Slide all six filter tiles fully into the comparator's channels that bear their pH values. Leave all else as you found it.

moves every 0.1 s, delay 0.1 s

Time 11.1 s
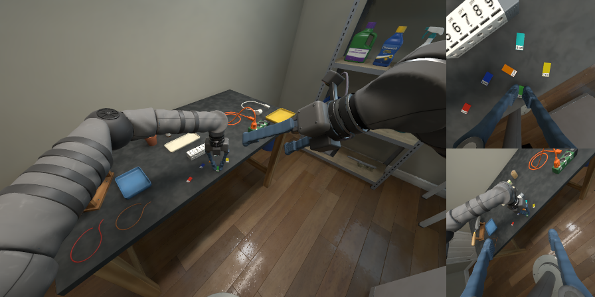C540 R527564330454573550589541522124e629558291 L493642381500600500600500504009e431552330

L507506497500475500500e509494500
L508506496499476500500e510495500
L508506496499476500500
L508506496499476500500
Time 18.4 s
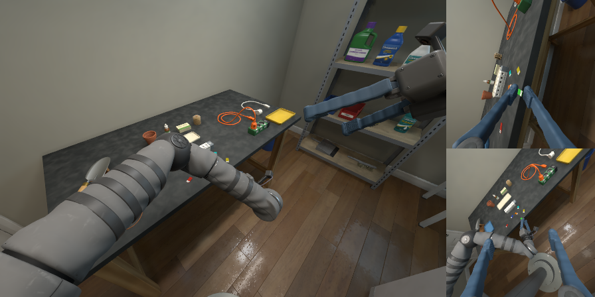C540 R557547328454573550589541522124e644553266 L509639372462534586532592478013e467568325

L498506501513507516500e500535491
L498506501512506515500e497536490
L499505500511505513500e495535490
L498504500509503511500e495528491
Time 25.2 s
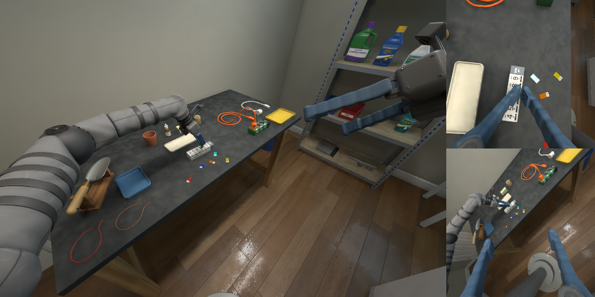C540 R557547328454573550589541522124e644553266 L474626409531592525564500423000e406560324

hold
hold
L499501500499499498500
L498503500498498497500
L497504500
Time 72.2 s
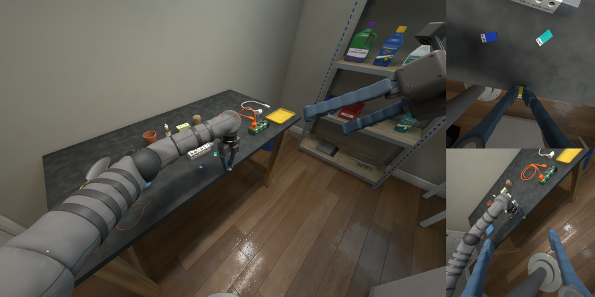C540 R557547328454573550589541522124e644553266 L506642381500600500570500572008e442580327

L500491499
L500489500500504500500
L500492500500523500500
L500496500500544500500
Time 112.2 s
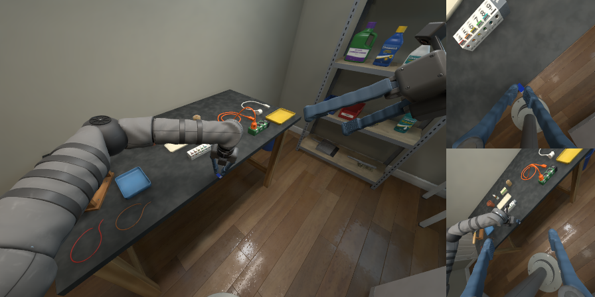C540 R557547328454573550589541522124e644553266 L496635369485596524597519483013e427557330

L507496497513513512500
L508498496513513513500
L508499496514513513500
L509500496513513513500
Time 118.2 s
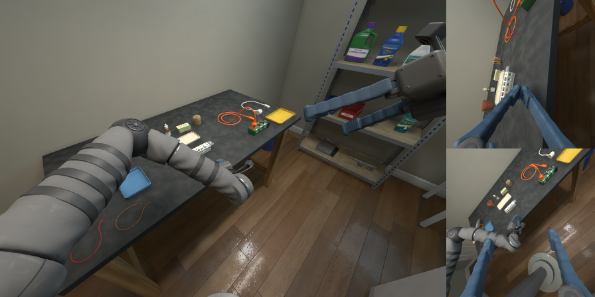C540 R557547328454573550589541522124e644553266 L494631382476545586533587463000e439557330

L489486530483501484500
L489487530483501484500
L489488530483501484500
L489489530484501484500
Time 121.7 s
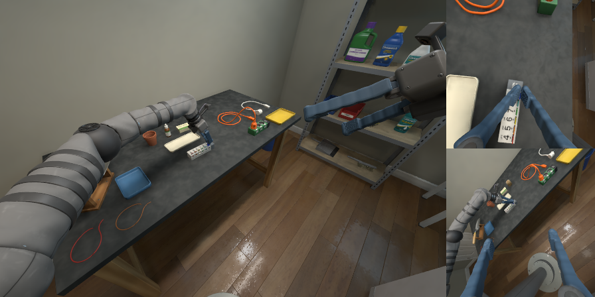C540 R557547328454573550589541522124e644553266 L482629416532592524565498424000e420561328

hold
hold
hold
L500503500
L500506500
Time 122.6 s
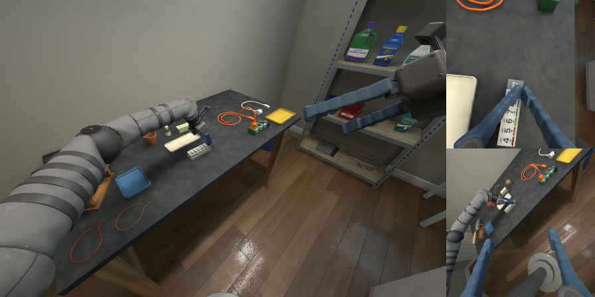C540 R557547328454573550589541522124e644553266 L482632416532592524565498424000e421563328

hold
L500501500500500500510
L500500500500500500503
L500499500
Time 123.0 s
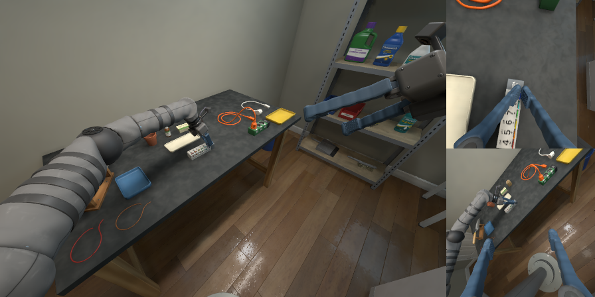C540 R557547328454573550589541522124e644553266 L482633416532592524565498424000e421564328

L500494500
L499489499e495490500
L498481491503498501500
L495476481506497503540
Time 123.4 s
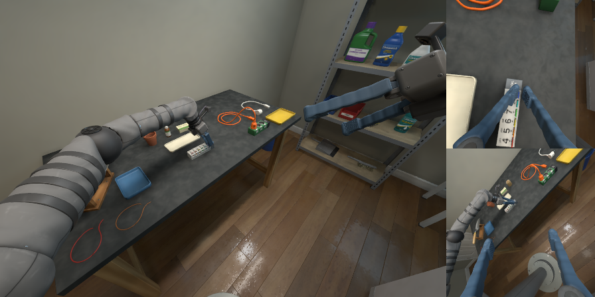C540 R557547328454573550589541522124e644553266 L482632416532592524565498424008e420563328

L491472470509496505540
L490471464511495506540
L490471460512494506540
L490473460512494506540
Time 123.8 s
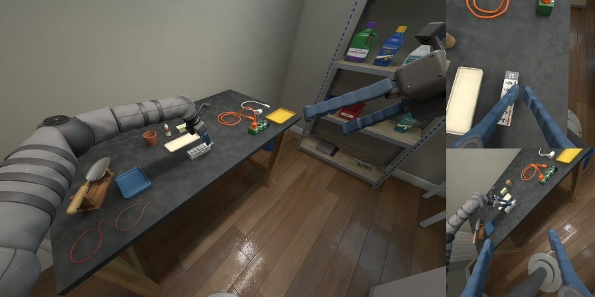C540 R557547328454573550589541522124e644553266 L479622407526590535568509427013e406553324

L491477465511495505537
L492481472510495505500
L494487481508496504500
L496492488506497503500
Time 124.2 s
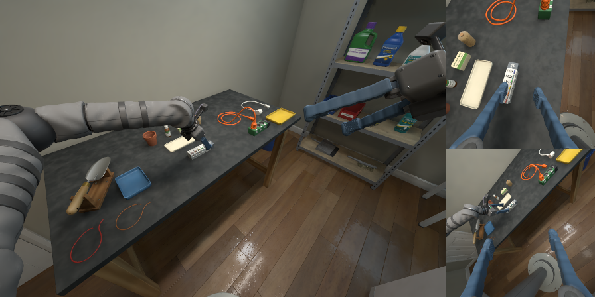C540 R557547328454573550589541522124e644553266 L476613394517585550572524435072e395545318

L498496494503498502500
hold
hold
hold
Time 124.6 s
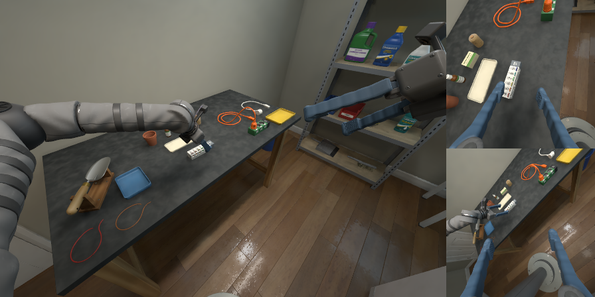C540 R557547328454573550589541522124e644553266 L475611391513582555573530439074e393543317

hold
hold
hold
hold
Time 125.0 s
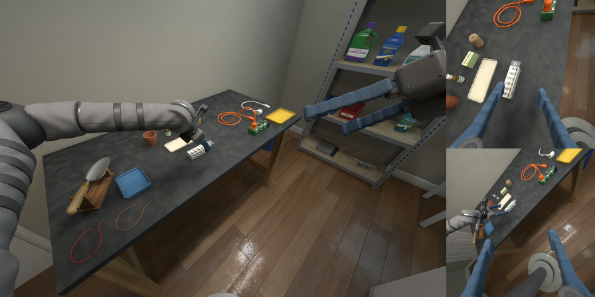C540 R557547328454573550589541522124e644553266 L475611391513582555573530438074e394543317

hold
hold
hold
hold
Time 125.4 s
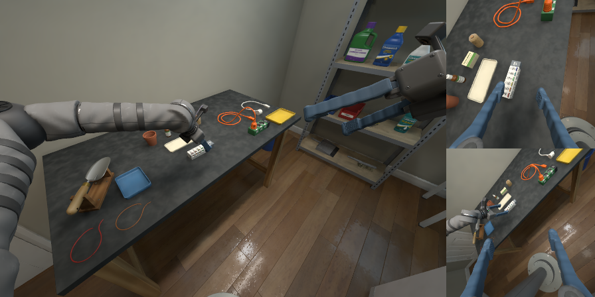C540 R557547328454573550589541522124e644553266 L475611391513582555573530438074e394543317

done
